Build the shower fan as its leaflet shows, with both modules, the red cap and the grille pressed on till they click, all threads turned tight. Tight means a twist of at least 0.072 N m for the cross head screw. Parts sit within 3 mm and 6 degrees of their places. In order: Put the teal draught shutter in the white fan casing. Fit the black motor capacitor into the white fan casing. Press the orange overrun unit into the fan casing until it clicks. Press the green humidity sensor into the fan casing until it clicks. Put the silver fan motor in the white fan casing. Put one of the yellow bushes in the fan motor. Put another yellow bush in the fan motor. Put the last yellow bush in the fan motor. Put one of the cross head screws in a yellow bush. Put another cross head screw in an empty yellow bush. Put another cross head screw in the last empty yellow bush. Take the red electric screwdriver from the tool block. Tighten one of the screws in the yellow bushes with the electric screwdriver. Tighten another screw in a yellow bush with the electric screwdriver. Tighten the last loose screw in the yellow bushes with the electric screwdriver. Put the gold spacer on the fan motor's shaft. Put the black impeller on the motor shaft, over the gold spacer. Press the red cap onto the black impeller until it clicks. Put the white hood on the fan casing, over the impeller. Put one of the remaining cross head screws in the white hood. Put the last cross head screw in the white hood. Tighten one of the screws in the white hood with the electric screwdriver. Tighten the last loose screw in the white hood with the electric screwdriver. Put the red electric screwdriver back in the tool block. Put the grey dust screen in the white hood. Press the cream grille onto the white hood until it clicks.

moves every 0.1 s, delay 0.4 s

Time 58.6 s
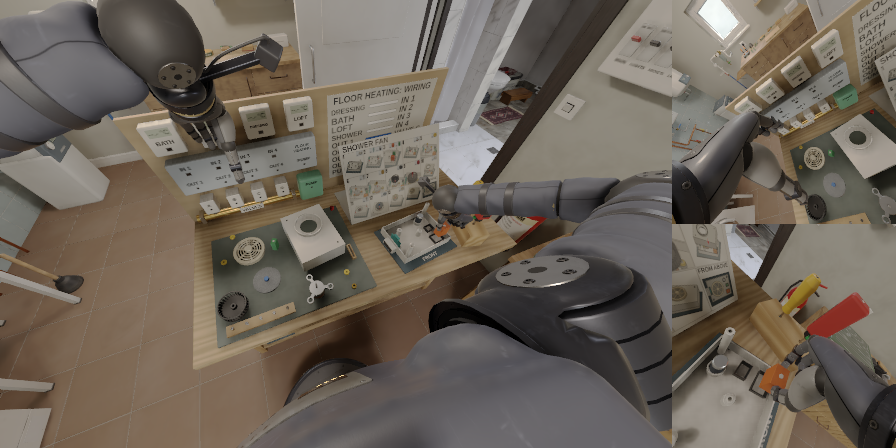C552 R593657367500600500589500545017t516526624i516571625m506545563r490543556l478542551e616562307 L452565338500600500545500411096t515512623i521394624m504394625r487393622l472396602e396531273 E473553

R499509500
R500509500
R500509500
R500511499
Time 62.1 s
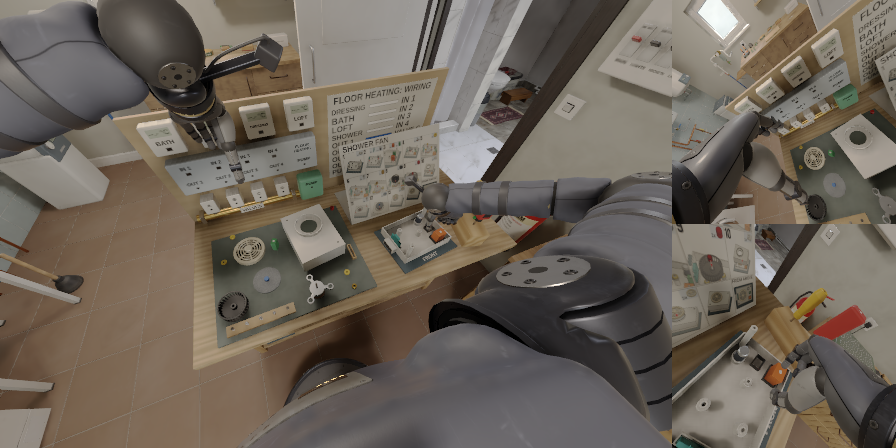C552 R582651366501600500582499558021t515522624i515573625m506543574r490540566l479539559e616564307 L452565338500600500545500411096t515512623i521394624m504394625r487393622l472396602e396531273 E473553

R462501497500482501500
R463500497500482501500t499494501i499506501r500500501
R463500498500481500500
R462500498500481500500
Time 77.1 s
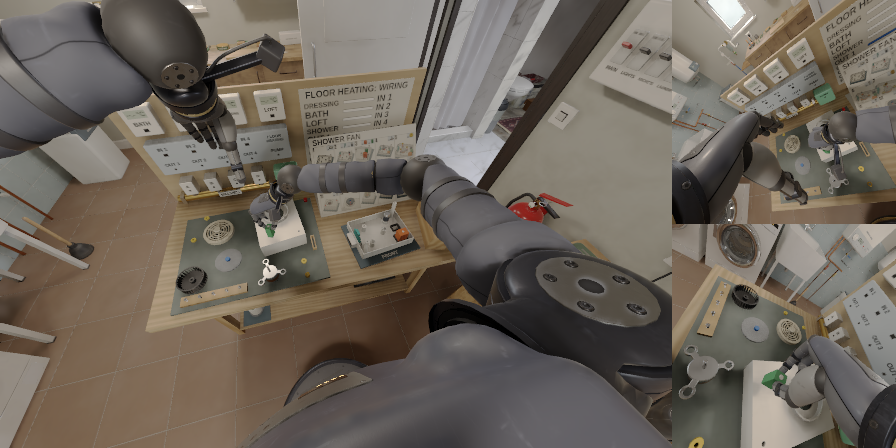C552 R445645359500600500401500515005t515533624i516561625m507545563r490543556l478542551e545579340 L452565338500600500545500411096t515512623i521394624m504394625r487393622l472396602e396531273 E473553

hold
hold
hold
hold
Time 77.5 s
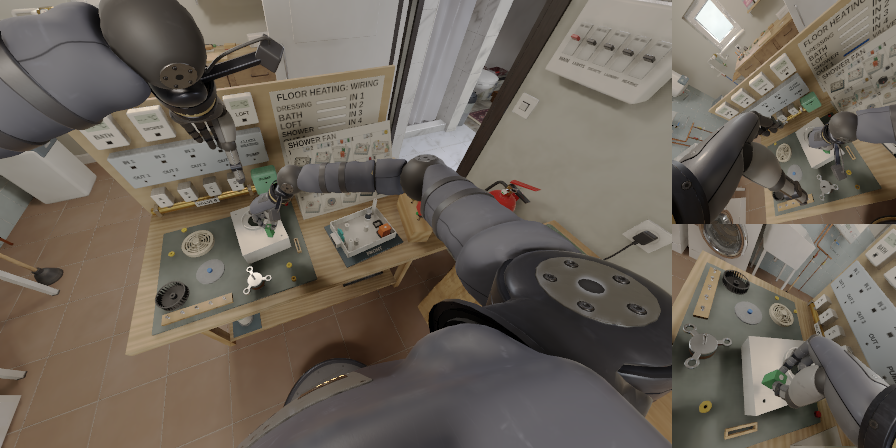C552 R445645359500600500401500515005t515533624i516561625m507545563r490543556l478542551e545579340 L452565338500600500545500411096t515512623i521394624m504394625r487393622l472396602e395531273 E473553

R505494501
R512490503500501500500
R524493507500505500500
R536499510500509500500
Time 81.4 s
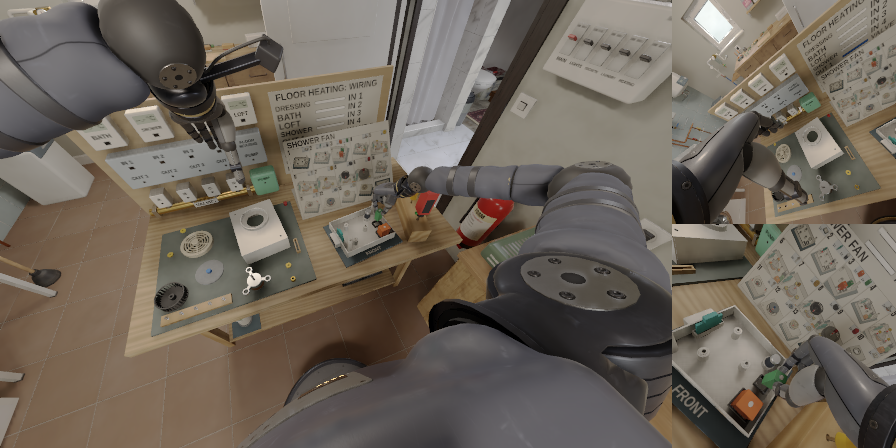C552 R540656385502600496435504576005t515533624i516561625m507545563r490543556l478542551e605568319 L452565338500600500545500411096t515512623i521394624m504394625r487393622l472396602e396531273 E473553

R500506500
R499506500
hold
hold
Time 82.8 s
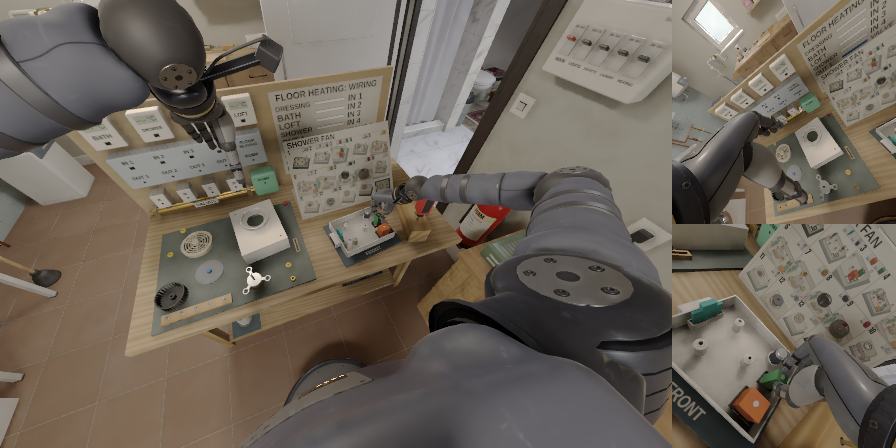C552 R540664386501600497435503576004t514534623i516560625m507545563r490543556l478542551e602572322 L452565339500600500545500411096t515512623i521394624m504394625r487393622l472396602e395531274 E473553

R498499497
R498496498
R498494498
R499494498
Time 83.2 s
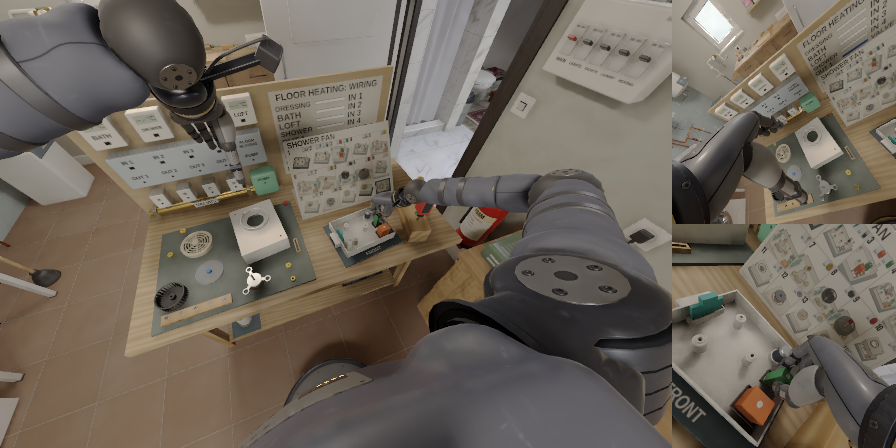C552 R540667386501600497435503576005t516533624i519560626m507545563r490543556l478542551e601573322 L452565338500600500545500411096t515512623i521394624m504394625r487393622l472396602e396531273 E473553

hold
Rt508522492i500478490
R501500500
Rt509520493i497480491
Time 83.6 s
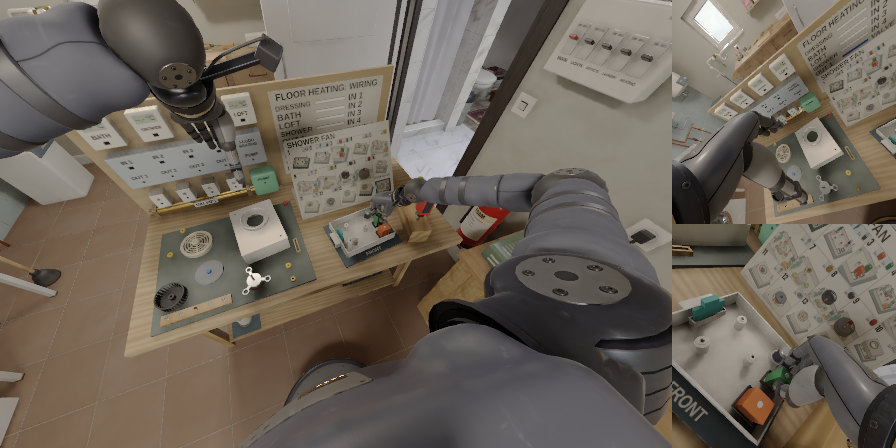C553 R540665384502600496435504576004t513534624i520560626m507545563r490543556l478542551e602572320 L452565338500600500545500411096t515512623i521394624m504394625r487393622l472396602e396531272 E473553

R501497500501501500500t510516494i492483492
R500495499502503500500t511513496i492485493
R500496498505507499500t512513496i498486494
R499498498508510499500t507515496i501488496
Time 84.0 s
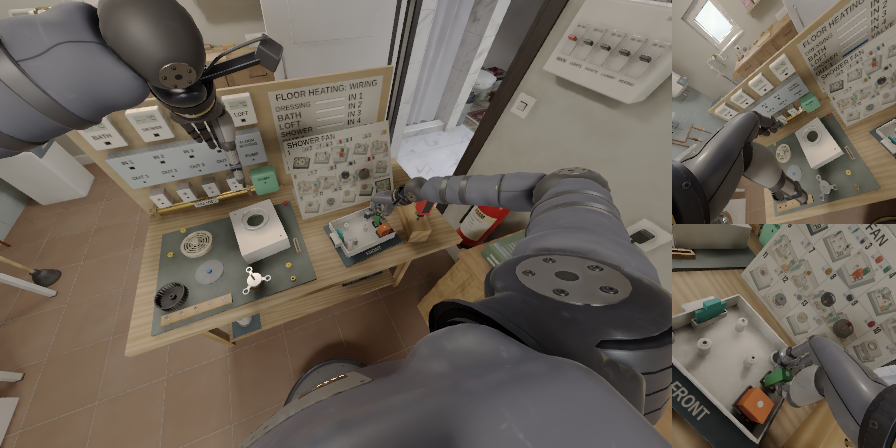C552 R540665385502600496435504576000t511536623i527557625m507545563r490543556l478542551e602572321 L452565338500600500545500411096t515512623i521394624m504394625r487393622l472396602e396531273 E473553

R498498498509512499500t502514496i502489497
R498498498510512499500t499513496
R498498499509510499500t498512496i502488496
R499499500507508500500
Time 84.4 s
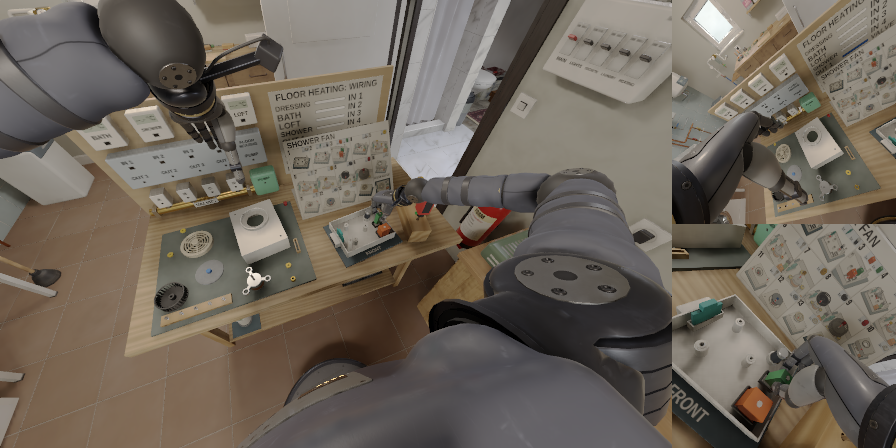C552 R540663384502600500439502579006t518532624i516560625m507545563r490543556l478542551e603572320 L452565338500600500545500411096t515512623i521394624m504394625r487393622l472396602e396531273 E473553

hold
R500500500i502488496
Rt500512497
hold
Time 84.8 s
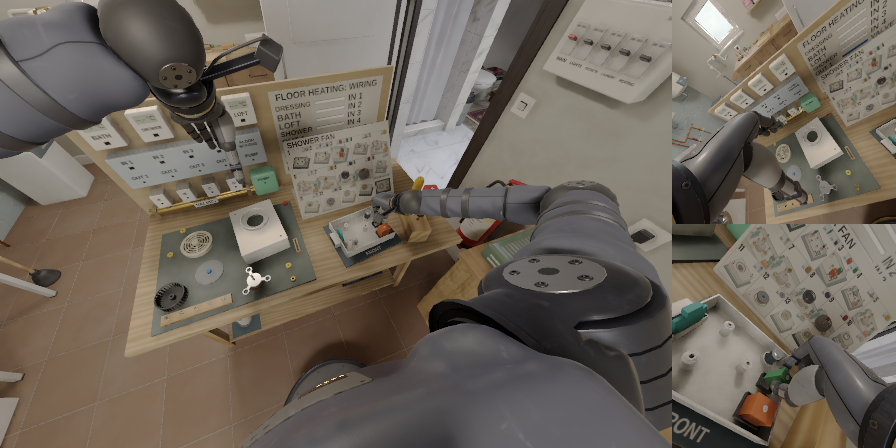C552 R539663384505599513453491588005t518533624i516561626m507545563r490543556l478542551e605576316 L452565338500600500545500411096t515512623i521394624m504394625r487393622l472396602e396531273 E473553

hold
hold
hold
hold
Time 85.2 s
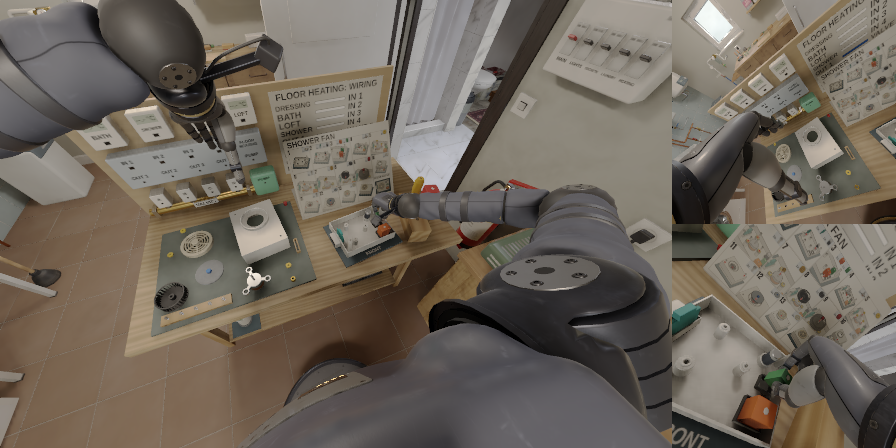C552 R539662384505599516456488589006t516532624i516561626m507545563r490543556l478542551e605577315 L452565338500600500545500411096t515512623i521394624m504394625r487393622l472396602e396531273 E473553

Rt500512496i501489496
hold
hold
R499500500499498498500
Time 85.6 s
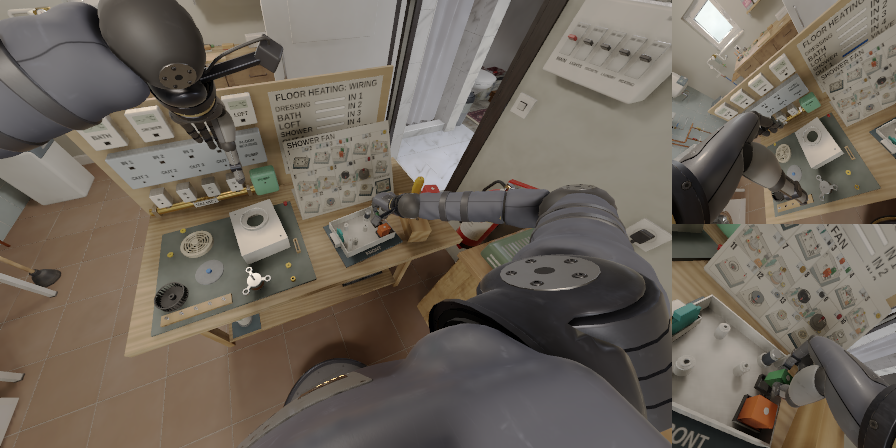C552 R539662384505599515456488589006t515532624i516561625m507545563r490543556l478542551e605577316 L452565338500600500545500411096t515512623i521394624m504394625r487393622l472396602e396531273 E473553

R499501499498495496500
R498502499497493495500
R498503500496492494500
R499502500497493494500
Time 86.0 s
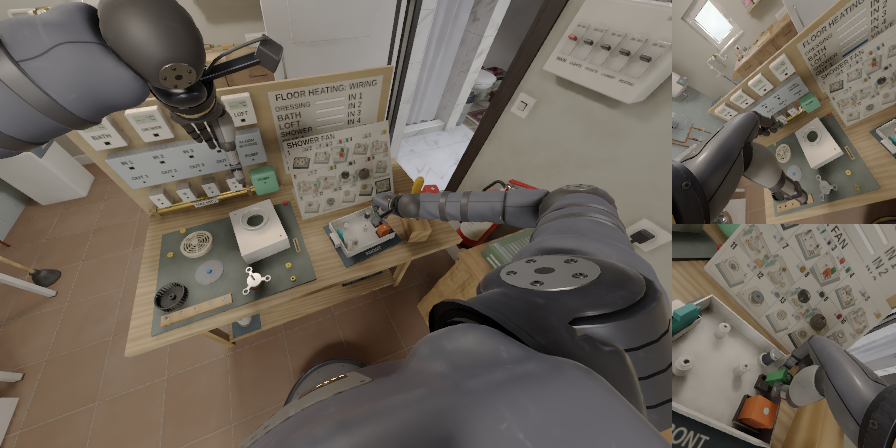C552 R539662384505599515456488589005t513532624i516560625m507545563r490543556l478542551e605577316 L452565338500600500545500411096t515512623i521394624m504394625r487393622l472396602e396531273 E473553

R499501499498495496500
R500501499499497498500
R500500500
hold
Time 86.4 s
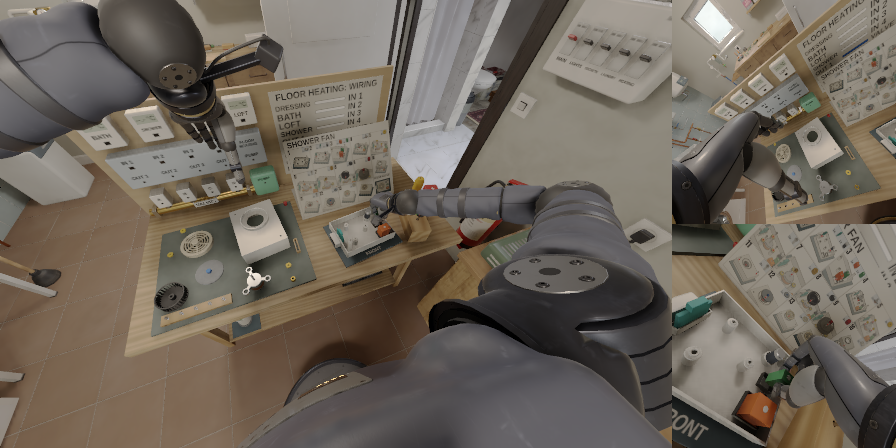C552 R539663384511599512447496585005t513532624i516560625m507545563r490543556l478542551e604576318 L452565338500600500545500411096t515512623i521394624m504394625r487393622l472396602e396531273 E473553

hold
hold
hold
hold
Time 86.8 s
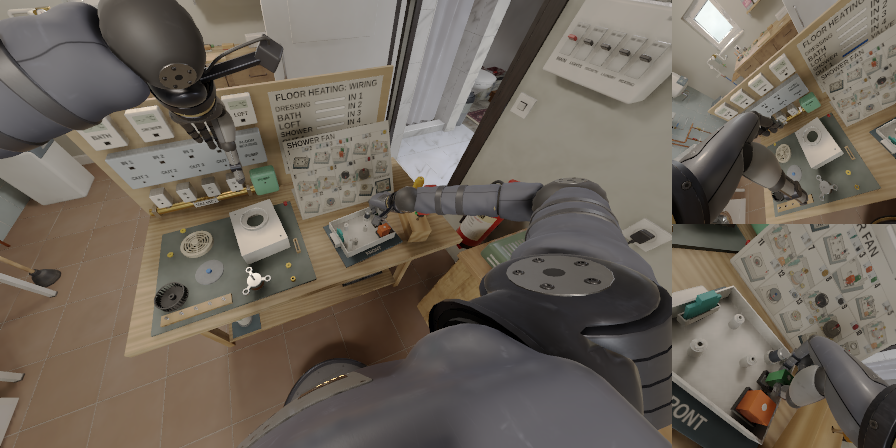C552 R539664384514598511443499582005t513532624i516560625m507545563r490543556l478542551e603576319 L452565338500600500545500411096t515512623i521394624m504394625r487393622l472396602e396531273 E473553

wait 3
R500502499500505501500t501511497i502489497e499500501
R500503499500510502500
R499504499501507502500i502490497
R499504499
R500505500500500500500t502510497
R500504500
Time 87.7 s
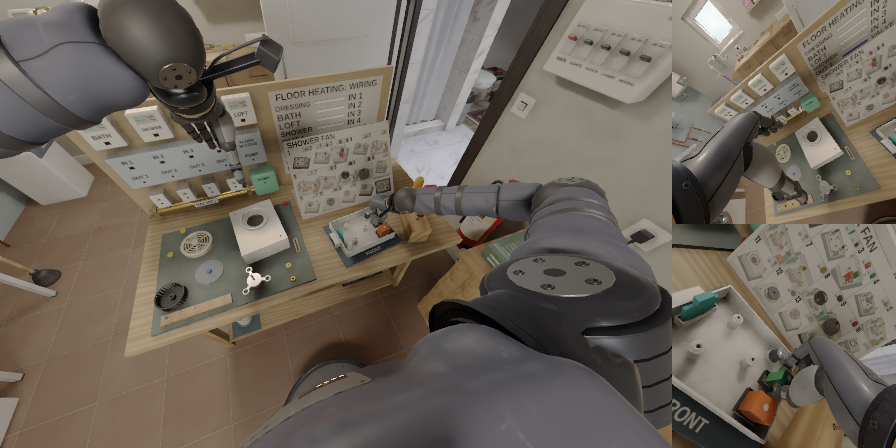C552 R539664384514599510447499585005t513532624i516561625m507545563r490543556l478542551e603576319 L452565338500600500545500411096t515512623i521394624m504394625r487393622l472396602e396531273 E473553

R500503500
hold
hold
hold
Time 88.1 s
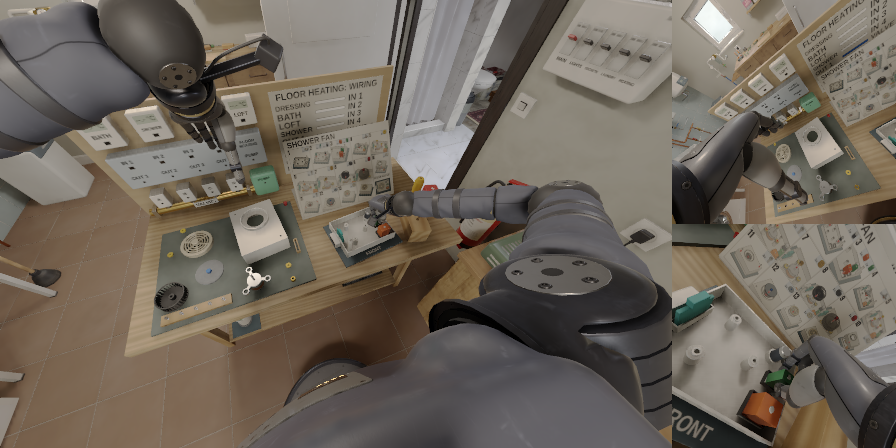C552 R539666384513599510450498587005t512533624i516561625m507545563r490543556l478542551e602577319 L452565338500600500545500411096t515512623i521394624m504394625r487393622l472396602e396531273 E473553

hold
hold
hold
hold
hold
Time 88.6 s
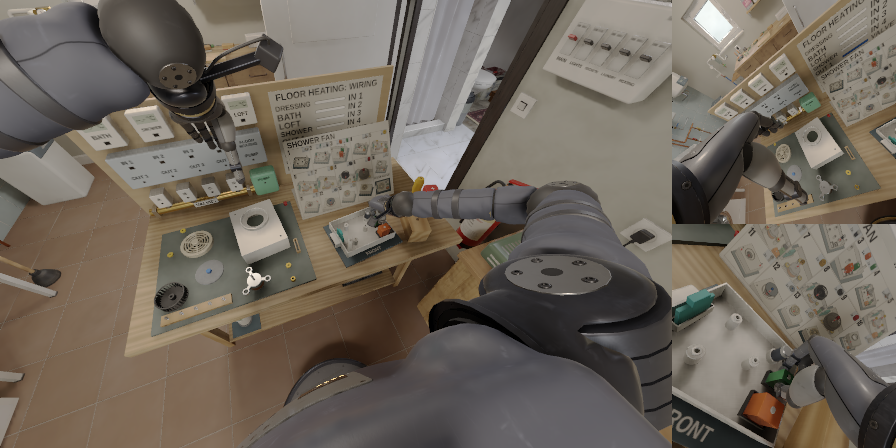C552 R539667384513599510450498587005t512533624i516561625m507545563r490543556l478542551e602578319 L452565338500600500545500411096t515512623i521394624m504394625r487393622l472396602e396531273 E473553

R501500499
hold
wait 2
Rt501505499i501495499
Rt501500500i500499500
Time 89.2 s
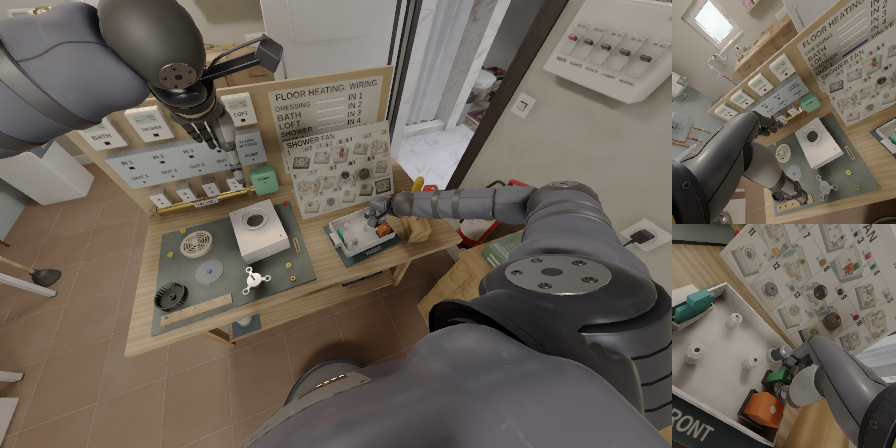C552 R539667384513599510450498587005t512533624i516561625m507545563r490543556l478542551e602578319 L452565338500600500545500411096t515512623i521394624m504394625r487393622l472396602e396531273 E473553

Rt500498500i500501500
Rt500497500i500502500
Ri500503500
R500499500
Rm500499503r500499502l500499502
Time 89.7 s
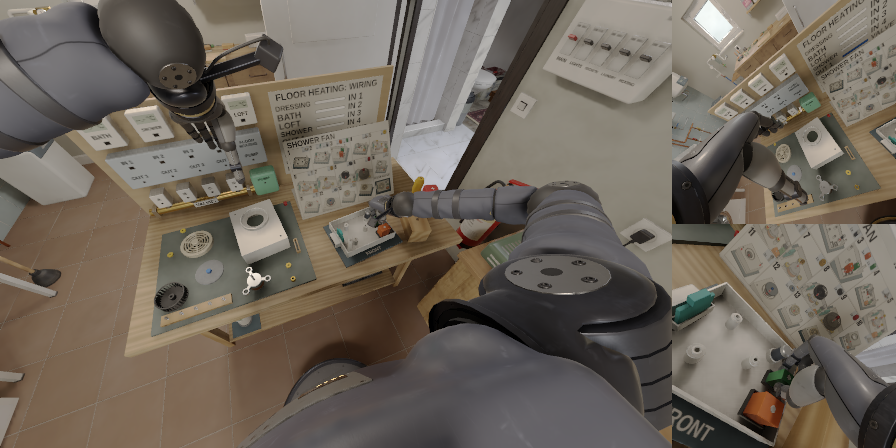C552 R539667384513599510450498587006t513532624i516562626m507545563r490543556l478542551e602578319 L452565338500600500545500411096t515512623i521394624m504394625r487393622l472396602e396531273 E473553

Rt501499500i499501499m500499506r500499504l500499503
R500499500t502498500i499502499m500500507r501497505l501497504
R500498500m500500504r500499506l501499505
R500497500499501501500m500500502r500500504
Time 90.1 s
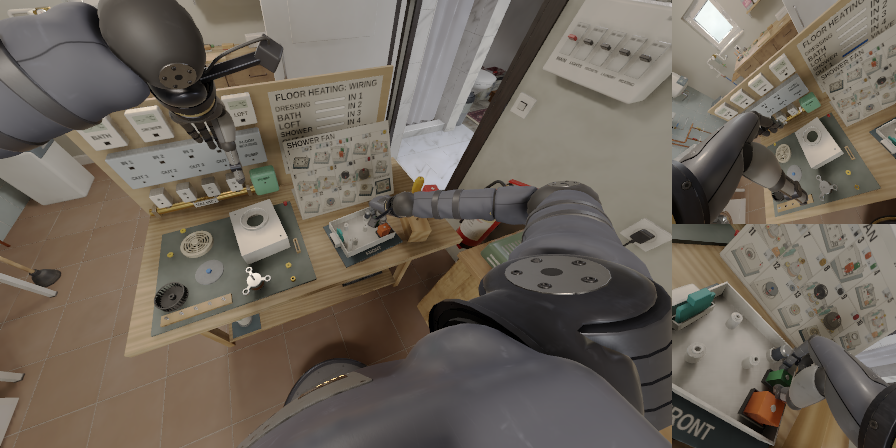C552 R539667383513599510450498587011t513529624i516565626m507545563r490543556l478542551e602578319 L452565338500600500545500411096t515512623i521394624m504394625r487393622l472396602e396531273 E473553

R501497500497502503500t501499500m500500502r500501503l500500503
R502497502496503506500r500500502
R503497503495503507500m500500502
R502497502495503507500m500500502r500499501l501500501
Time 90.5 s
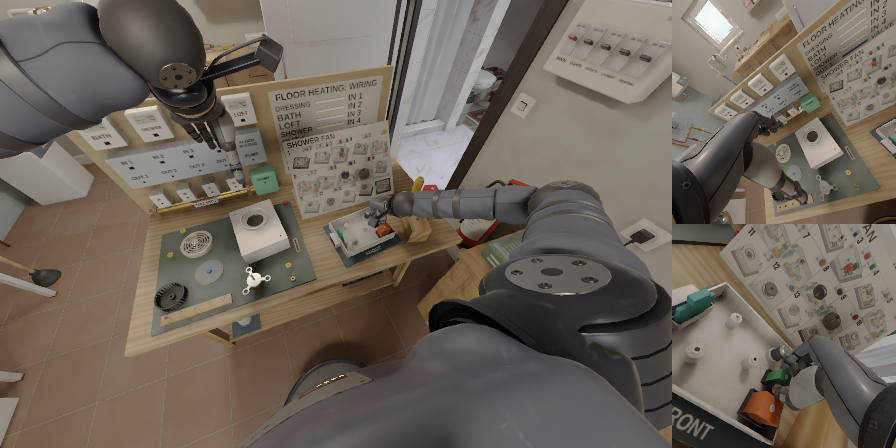C552 R539666383513599510450498587012t514528624i515567625m507544569r490540562l479539556e602578319 L452565338500600500545500411096t515512623i521394624m504394625r487393622l472396602e396531273 E473553

R502498501496503506500m500500502
R502499501497502504500m500500502r500500501
hold
hold
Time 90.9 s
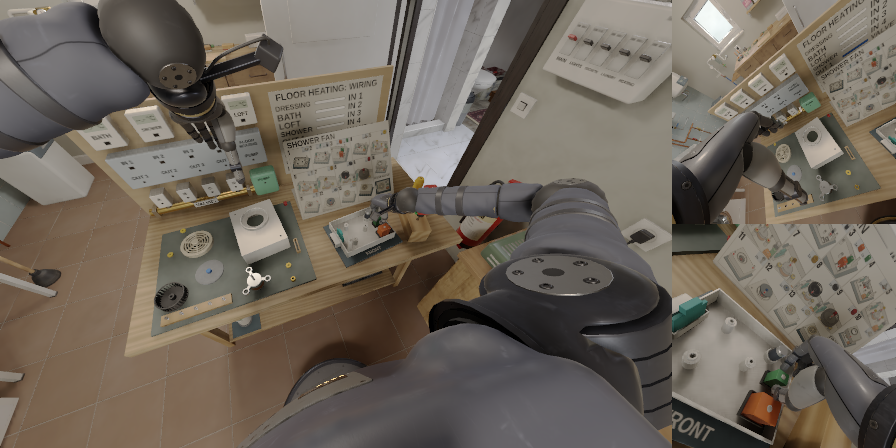C552 R540665384506600504454499589013t515527624i515567625m507544571r490541565l478539559e603576318 L452565338500600500545500411096t515512623i521394624m504394625r487393622l472396602e396531273 E473553

hold
hold
hold
hold
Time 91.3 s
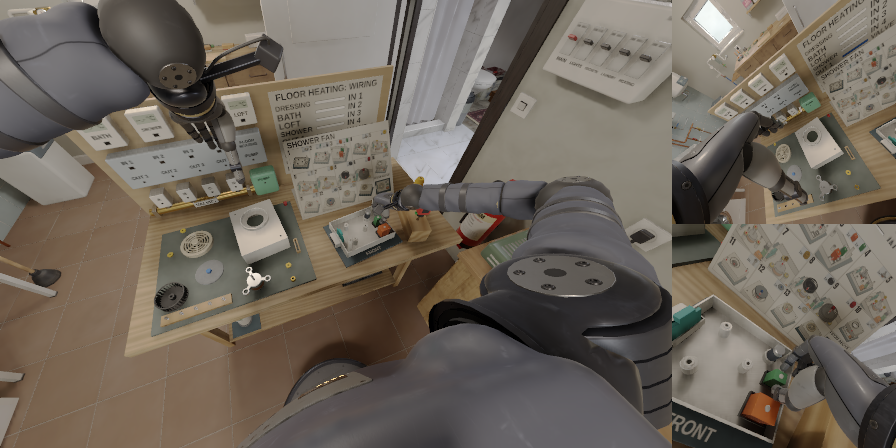C552 R540665384500600499456501590013t515527624i515567625m507544574r490540566l479539559e604575318 L452565338500600500545500411096t515512623i521394624m504394625r487393622l472396602e396531273 E473553

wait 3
Rt500504500i500497500
hold
Ri500497500
Rt500503500i500496500
Rt500503500
Rt500503500i500496500
Rt500503499i500496499
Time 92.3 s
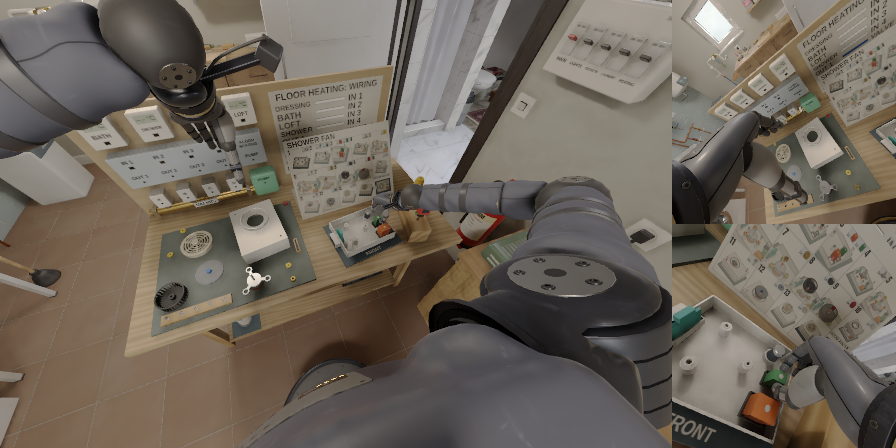C552 R540665384500600499456501590009t515531624i515565625m507544574r490540566l479539559e604575318 L452565338500600500545500411096t515512623i521394624m504394625r487393622l472396602e396531273 E473553

Rt501512496i502487496m500500498r500500498l500500498
Rt502521492i504479492m500500497r500500497
Rt502523491i504477491m500500497r500500497l501500497
R500502499t502524491i504476490m500500497r500500497
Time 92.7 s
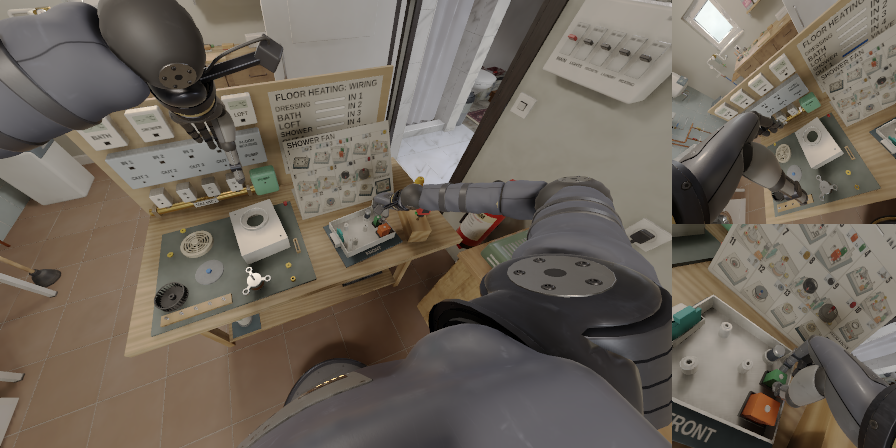C552 R540665384500600499456501590006t515532624i515563626m507544574r490540566l479539559e604575318 L452565338500600500545500411096t515512623i521394624m504394625r487393622l472396602e396531273 E473553

R500506499m500500497r500500497l501501497
R500509499i504477490m500500497r500500497
R500513499m500500497r500500497l500500498
R500514499m500500497r500501497l500500498
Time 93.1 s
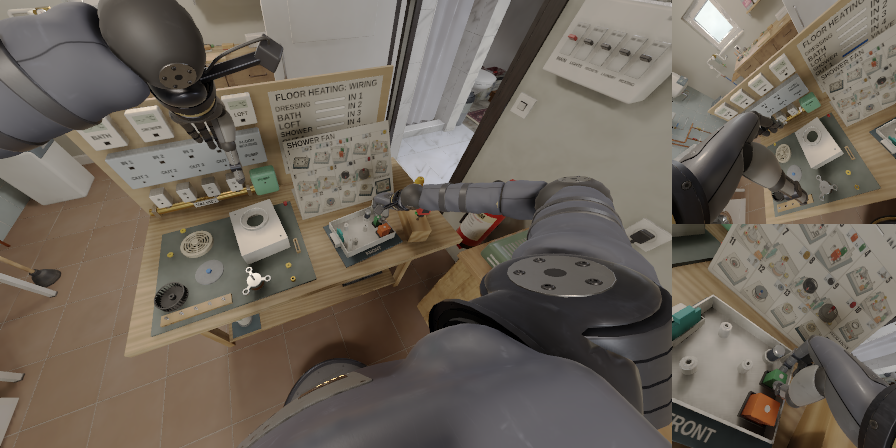C552 R540665384500600499456500590003t515534624i515561625m507544571r490540563l479539557e604575318 L452565338500600500545500411096t515512623i521394624m504394625r487393622l472396602e396531273 E473553

hold
R498511497m500500497r500501498l500501498
R498506497
R498502497
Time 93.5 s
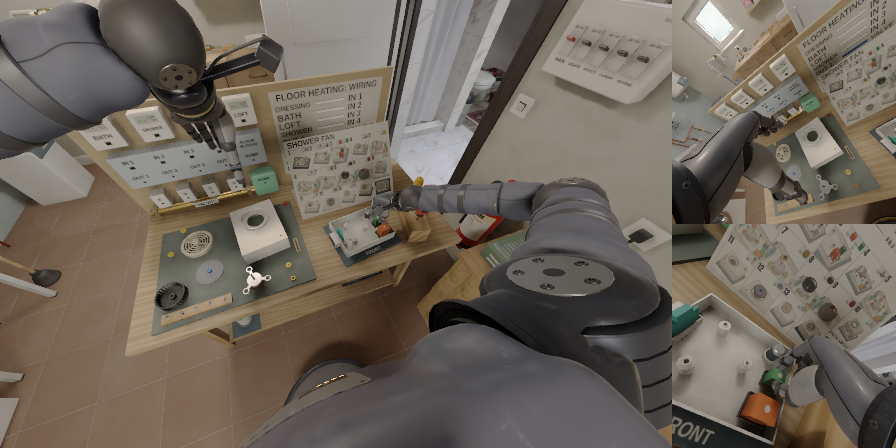C552 R540666386500600501457499590003t517534624i522560625m507544567r490540559l479540554e603576320 L452565339500600500545500411096t515512623i521394624m504394625r487393622l472396602e396531274 E473553

R498498497m500501499r499501499l500501499
R498497497
hold
hold
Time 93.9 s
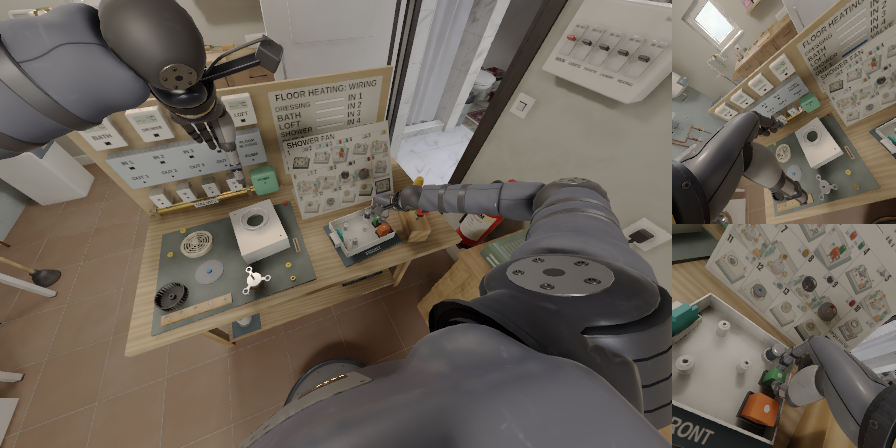C552 R540666385500600500457500590003t517534624i522560625m507544564r490541557l479541552e603576319 L452565338500600500545500411096t515512623i521394624m504394625r487393622l472396602e396531273 E473553

Rt500518493i497481492r500501500
Rt500506498i498494498
R498497498t500499500i501500500r500499500
Rt501498500i503502500r500499500 L500500499
Rt501497500i502502500
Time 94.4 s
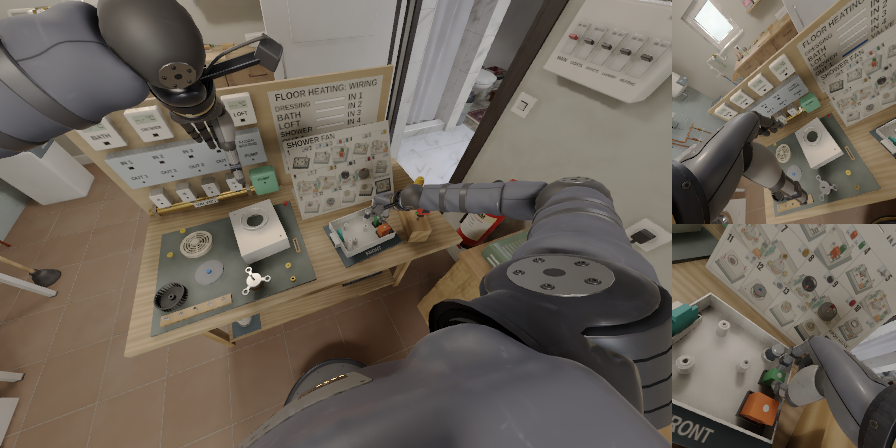C552 R541665384500600500457501590004t517534624i523560625m507545563r490542556l478542551e603575318 L452565338500600500545500411096t515512623i521394624m504394625r487393622l472396602e395531273 E473553

Rt501496500i502503500
Rt500496500i500503500m500500501r500500501l500500501
Rt499497500i497502500m500499504r500499502
Ri496501500m500500506r500499506l501498505
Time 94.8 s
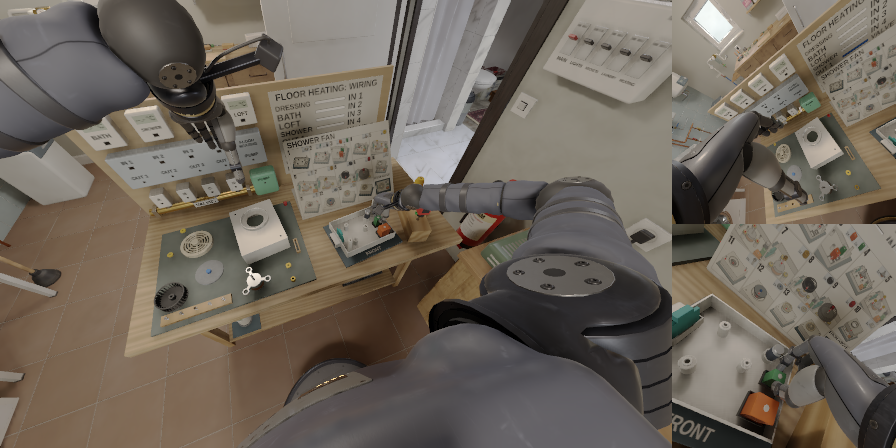C552 R540665384500600499457501590007t517532624i522563626m507545563r490542556l478541551e604575318 L452565338500600500545500411096t515512623i521394624m504394625r487393622l472396602e396531273 E473553

Rt498499500i495501500m500500506l500499504
Rm499500506l500499502
R499500500i497501500m499499505r500500502l501498503 L499500499
Ri497501500r500500502l501499504
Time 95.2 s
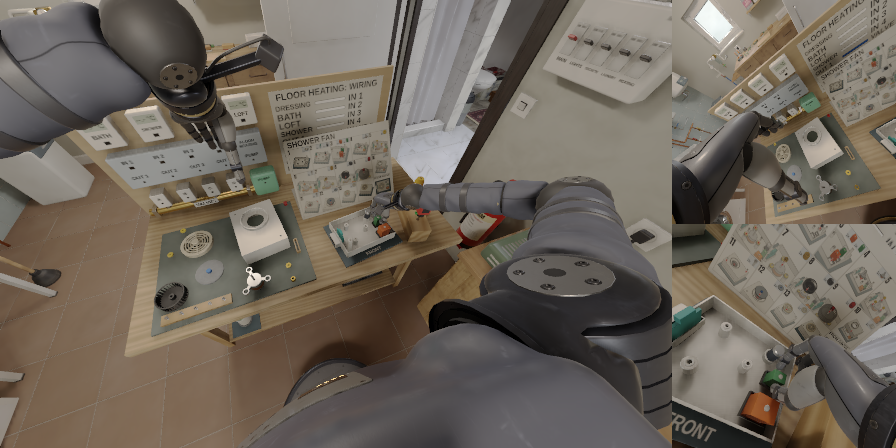C552 R540665384500600499456501590013t517527624i522566626m507544564r490541557l478541552e604575318 L452565338500600500545500411096t515512623i521394624m504394625r487393622l472396602e396531273 E473553

Ri499500500r500500502
Ri499500500m500500501r500500502
R500498499r500500502
R500489499
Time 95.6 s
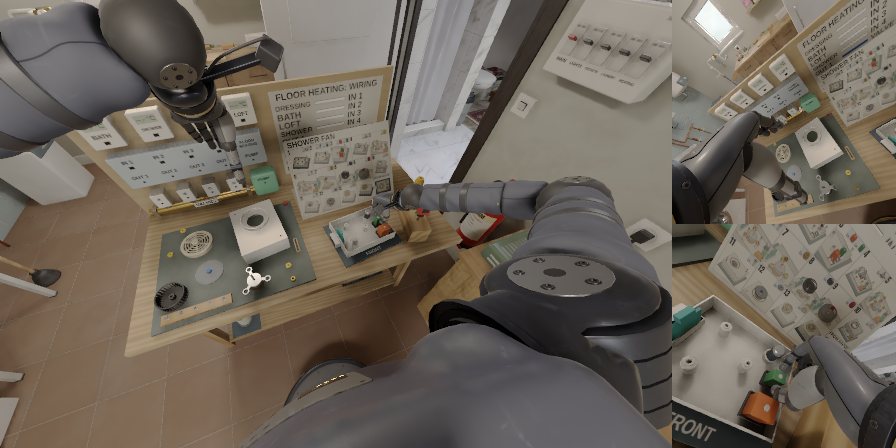C552 R540665384500600499456501590014t515527624i517567626m506544572r490541563l478539556e604575318 L452565338500600500545500411096t515512623i521394624m504394625r487393622l472396602e396531273 E473553

R498479499
R491469495
R483465490500499500500t500495500i500504500
R471472484499495501500t500487500i500512499
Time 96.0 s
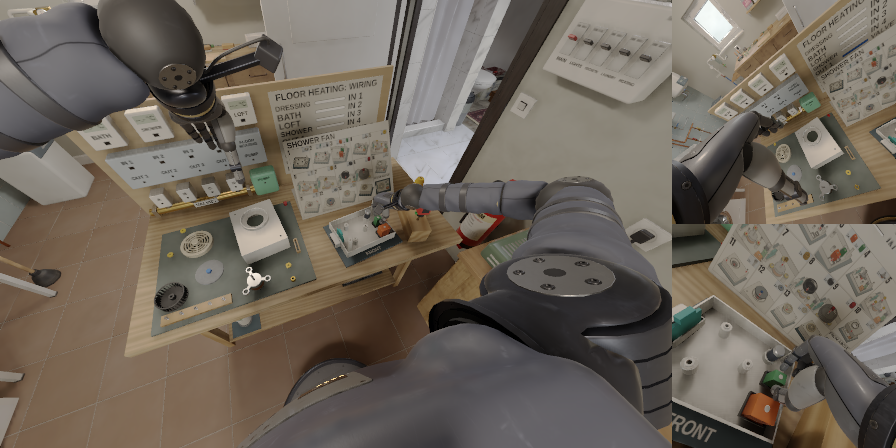C552 R540664384500600499456501590014t515527624i516568626m506543574r490540565l479539559e604575318 L452565338500600500545500411096t515512623i521394624m504394625r487393622l472396602e396531273 E473553

R463485478498491502500t500484500i500516499e494498507
R457494476498489503500i500512500
R455499475498490502500
R454501474499492502500
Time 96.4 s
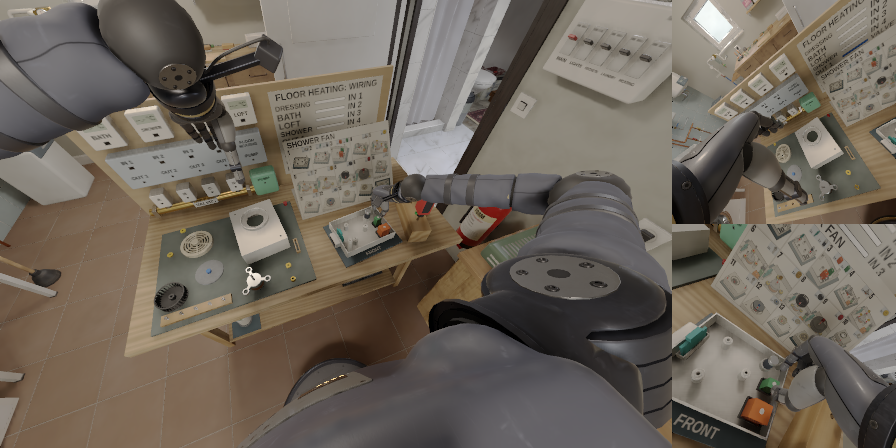C552 R536652382500600500456500590015t515526624i515568626m506543574r490541566l479539559e606570317 L452565338500600500545500411096t515512623i521394624m504394625r487393622l472396602e395531273 E473553

R455500474499493502500
R456501474499493502500
R455502474499492502500
R455502474498491502500e474513513
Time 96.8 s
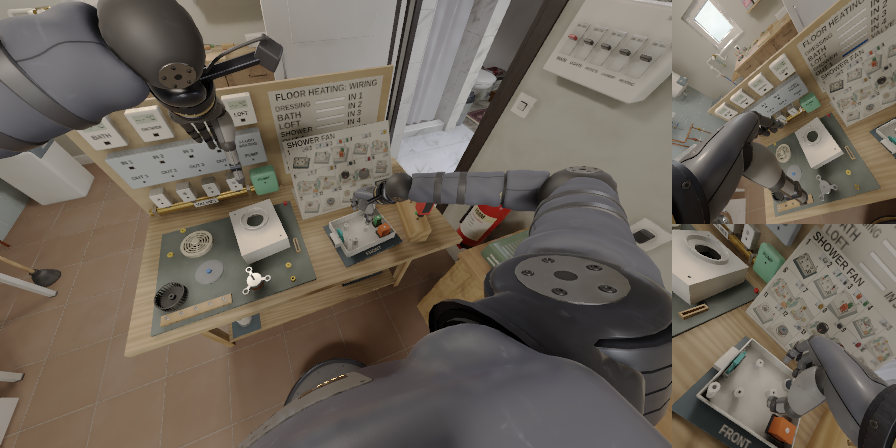C552 R519648372497600497444501583038t515510624i515584625m506543574r490541566l479539559e602572321 L452565338500600500545500411096t515512623i521394624m504394625r487393622l472396602e396531273 E473553

R455502475497490502500
R455502475497490502500
R455502474498490502500
R455502474498491502500
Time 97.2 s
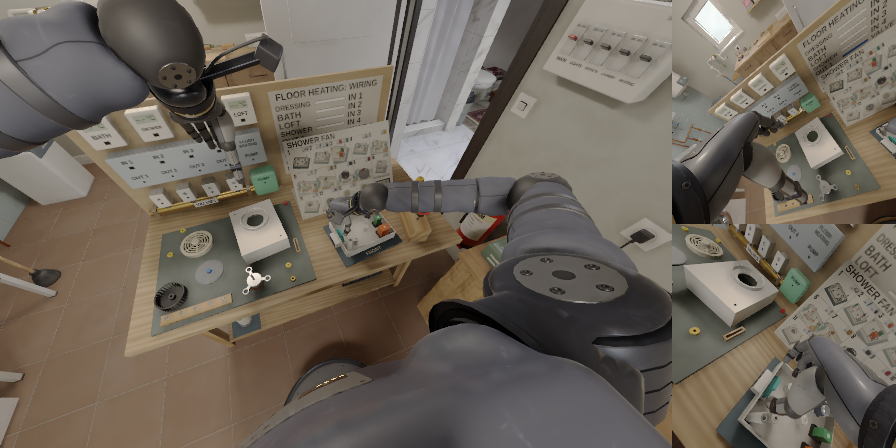C552 R499649361495600495435500576039t515510624i515584625m506543574r490541566l479539559e593579326 L452565338500600500545500411096t515512623i521394624m504394625r487393622l472396602e396531273 E473553

R456503475498491502500e464511509
R455503474498491502500
R455502475498491502500
R455502475498492502500
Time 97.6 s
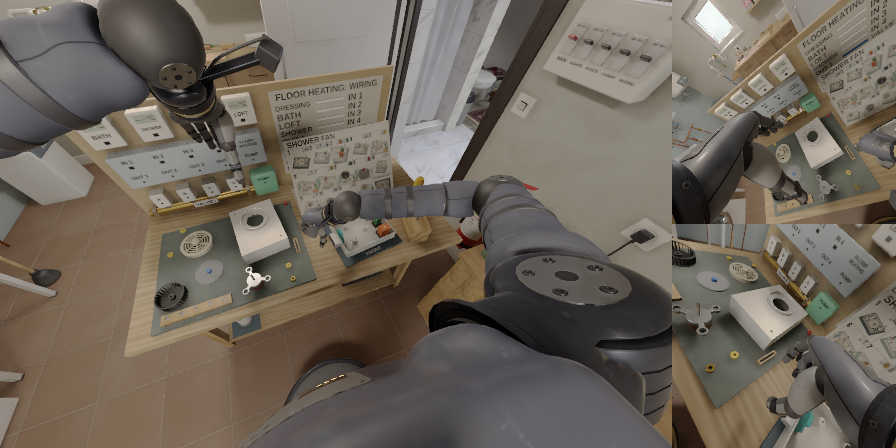C552 R479650350493599490424501565039t515510624i515584625m506543574r490541566l479539559e580585331 L452565338500600500545500411096t515512623i521394624m504394625r487393622l472396602e396531273 E473553

R456502475498492502500
R458503475498492502500e461506500
R462502478498492502500
R470501483499494501500
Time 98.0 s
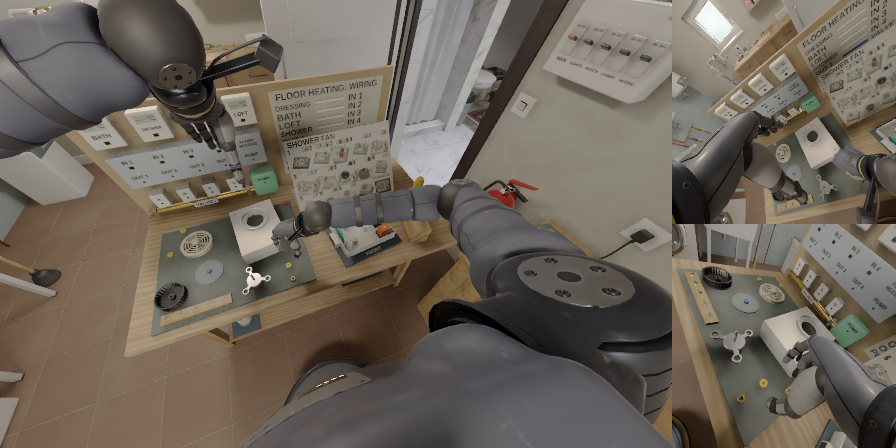C552 R460651339492599486416501554039t515510624i515584625m506543574r490541566l479539559e564590334 L452565338500600500545500411096t515512623i521394624m504394625r487393622l472396602e396531273 E473553

R480501488499496501500
R490500494
R497500498
hold
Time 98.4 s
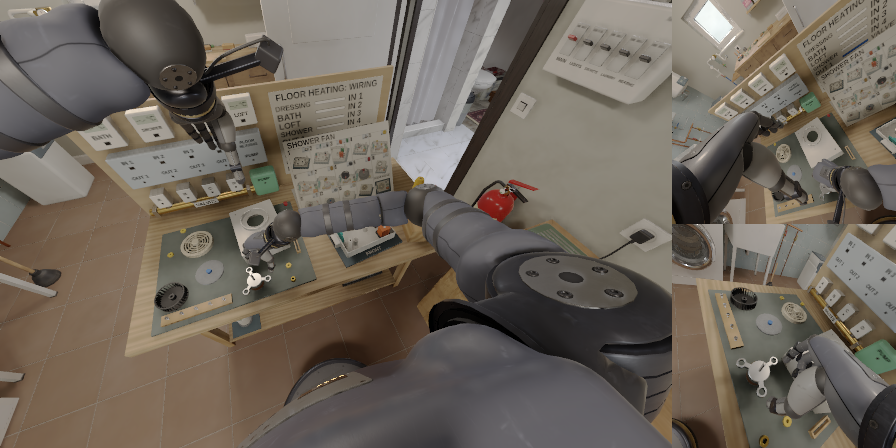C552 R441652328492598482410500544039t515510624i515584625m506543574r490541566l479539559e547594334 L452565338500600500545500411096t515512623i521394624m504394625r487393622l472396602e396531273 E473553

hold
hold
hold
hold
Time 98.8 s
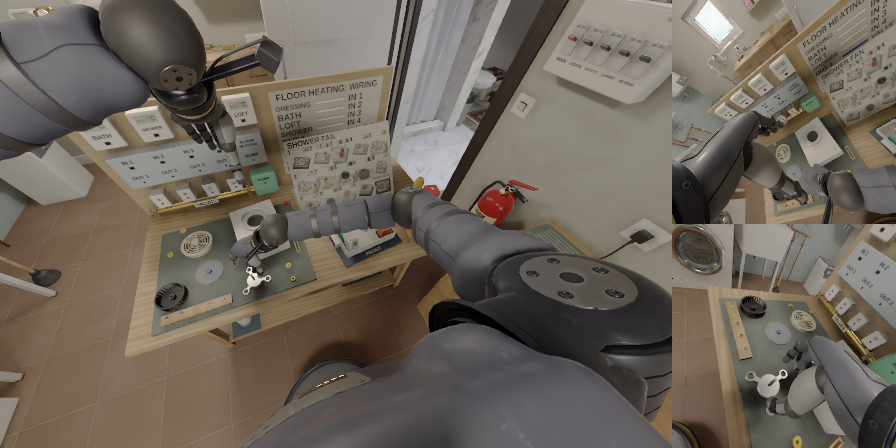C552 R436653325492598481409500541039t515510624i515584625m506543574r490541566l479539559e542595333 L452565338500600500545500411096t515512623i521394624m504394625r487393622l472396602e396531273 E473553

hold
hold
hold
R500500501
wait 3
R498507500
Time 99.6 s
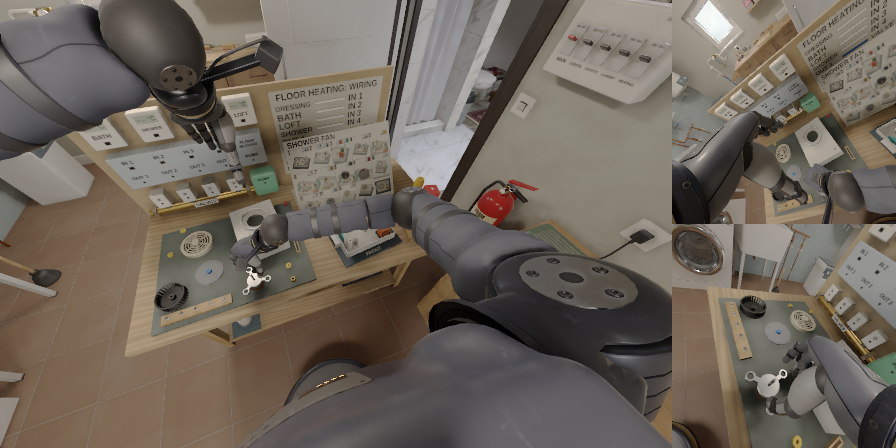C552 R436653325491598481409500541039t515510624i515584625m506543574r490541566l479539559e542595333 L452565338500600500545500411096t515512623i521394624m504394625r487393622l472396602e396531273 E473553

R497514500
R498520499
R499523499
R500525499
R500524500
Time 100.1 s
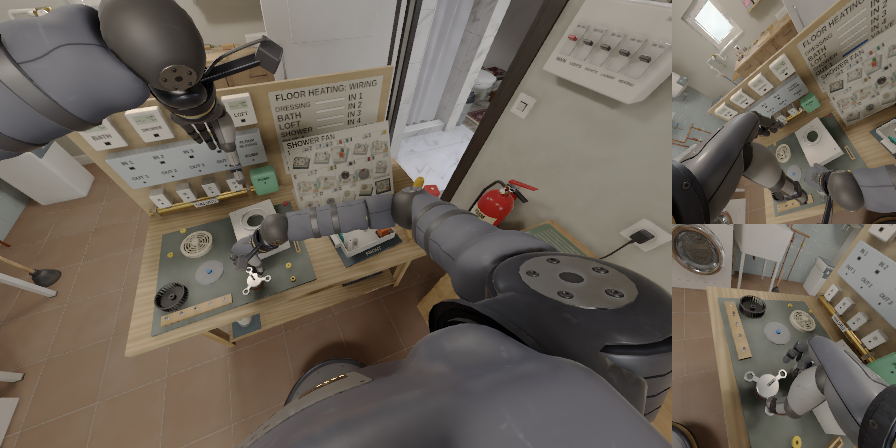C552 R435654325491598481409500541039t515510624i515584625m506543574r490541566l479539559e541595333 L452565338500600500545500411096t515512623i521394624m504394625r487393622l472396602e395531273 E473553

R500519500
R500513500
R500507499
hold
